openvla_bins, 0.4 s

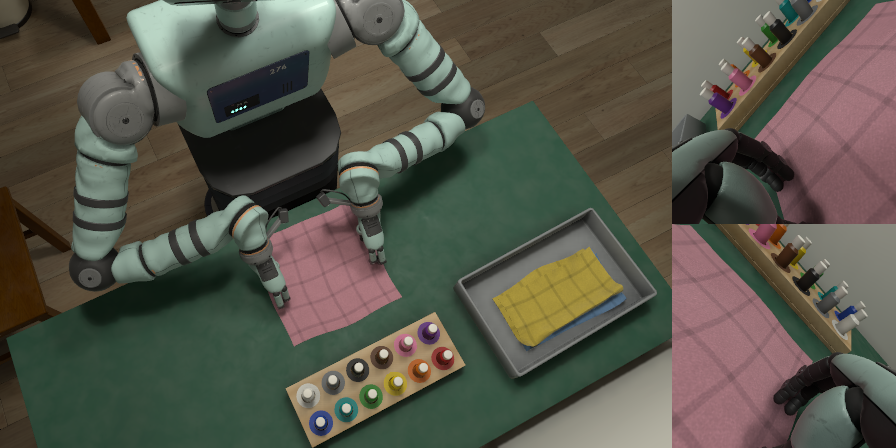R -123 134 1169, -2 36 93, 42 85 -32, 41, tips 13 12 105, 18 66 106, 3 66 105. L 70 53 1203, -1 36 93, -42 -85 32, 40, tips 13 -13 104, 18 -65 105, 3 -66 105. Base. Camera 1152, 1 -36 -93

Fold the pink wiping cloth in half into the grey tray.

128 129 132 128 128 128 121 128 130 128 127 126 128 128 126 128 127 130 132 128 128 128 120 128 125 128 128 130 128 128 130 128 128 128 128
